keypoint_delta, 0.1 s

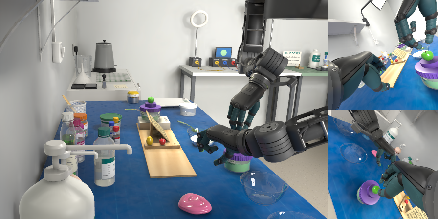R 242 305 967, -10 99 12, -75 0 -66, 15, tips 15 30 124, 24 62 125, 6 58 125, -10 40 66. L 140 350 872, -30 82 48, 63 56 -55, 38, tips 15 -20 124, 24 -73 125, 6 -73 125, -10 -40 66. Base. Camera 433, 1 25 97, 100 -3 0

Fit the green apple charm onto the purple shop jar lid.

R493497509513502484513501484t500497500i500496500m500498500r500500500 L500500500503502497497498502t500500500r500500499 B500500500
